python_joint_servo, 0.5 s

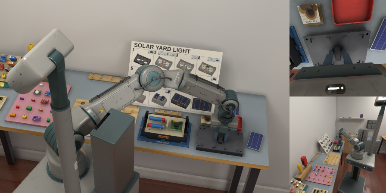R joints 114 69 -40 61 41 64 -80, -385 -498 30, 0 0 -100, -95 -31 0, 31. Torso joints 551. Base. Camera -643 791 1453, 32 -65 -69, -88 -47 3
arm.servo_j([1.987, 1.201, -0.689, 1.056, 0.723, 1.110, -1.404])
arm.gripper.move(0.031)
torso.move(0.551)
base.move(0.000, 0.000, 0.000)

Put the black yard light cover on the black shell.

arm.servo_j([1.986, 1.191, -0.692, 1.056, 0.719, 1.119, -1.401])
arm.gripper.move(0.007)
